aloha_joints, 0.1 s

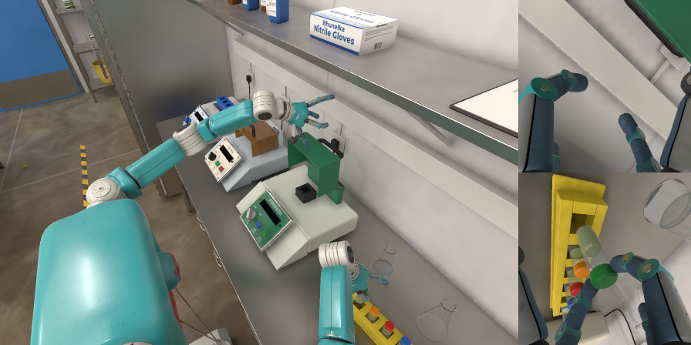R joints 74 47 -63 86 -123 85 -103, 614 -254 128, 44 -17 -88, 80 -37 47, 126, tips 0 -95 109, 17 0 124, 0 62 123, -16 0 124. L joints 96 38 -50 60 -128 62 -145, 742 161 437, 88 -14 -44, -44 6 -90, 126, tips 0 94 111, 30 0 124, 0 -83 118, -29 0 123. Torso joints 450. Camera 203 -507 940, 31 69 -65, 89 -46 -6
[1.668, 0.658, -0.865, 1.047, -2.243, 1.089, -2.538, 1.00, 0.000, 0.094, 0.111, 0.030, 0.000, 0.124, 0.000, -0.083, 0.118, -0.029, 0.000, 0.123, 1.294, 0.828, -1.097, 1.499, -2.140, 1.483, -1.802, 1.00, 0.000, -0.095, 0.109, 0.017, 0.000, 0.124, 0.000, 0.062, 0.123, -0.016, 0.000, 0.124, 0.450]

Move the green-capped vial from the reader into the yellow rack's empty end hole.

[1.668, 0.658, -0.865, 1.049, -2.243, 1.089, -2.538, 1.00, 0.000, 0.094, 0.111, 0.029, 0.000, 0.124, 0.000, -0.083, 0.118, -0.029, 0.000, 0.124, 1.275, 0.818, -1.109, 1.480, -2.159, 1.451, -1.803, 1.00, 0.000, -0.095, 0.109, 0.004, 0.000, 0.119, 0.000, 0.063, 0.124, -0.004, 0.000, 0.119, 0.451]
